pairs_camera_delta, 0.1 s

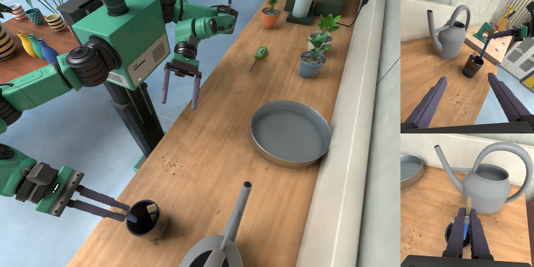R -164 163 421, 79 48 38, -26 83 -50, 9. L -60 -90 591, -10 98 -18, -91 -16 -39, 80. Camera 1584, -8 -57 -82

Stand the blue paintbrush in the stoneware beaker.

R: position x=+3 y=+25 z=+37 rotation rx=+0.0 ry=+0.0 rz=+0.1 grip=-9 | L: position x=+0 y=+0 z=+0
